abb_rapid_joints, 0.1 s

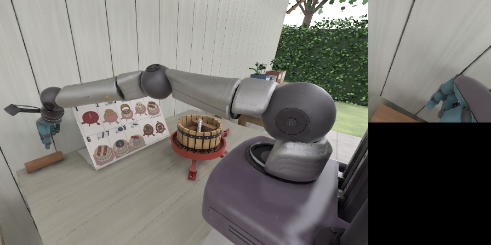R joints -5 89 65 34 89 -44 -129, 806 273 857, 2 15 -99, 100 -1 2, 21, tips 15 22 124, 15 72 125, 7 43 74, -10 40 66, -21 39 60. Torso joints 717. Base. Camera 30 362 1233, 58 -70 -41, -75 -66 6
MoveAbsJ [-4.7,89.3,65.3,33.6,88.5,-43.5,-128.9], vmax, fine, tool0;
g_MoveTo 20.6;
Set_thumb [15.2,21.7,124.4];
Set_index [15.0,71.6,125.4];
Set_middle [6.6,43.1,73.8];
Set_ring [-9.9,39.9,65.8];
Set_little [-21.2,38.9,59.7];
Set_torso [717.1];
Set_base [0.0,0.0,0.0];

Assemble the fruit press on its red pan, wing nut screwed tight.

MoveAbsJ [-4.8,93.0,66.0,31.2,89.1,-39.5,-133.7], vmax, fine, tool0;
g_MoveTo 20.9;
Set_thumb [14.5,21.4,124.3];
Set_index [14.9,71.2,125.4];
Set_middle [6.6,43.2,74.0];
Set_ring [-9.9,40.0,65.9];
Set_little [-21.0,38.9,59.7];
Set_base [0.1,-0.2,0.0];
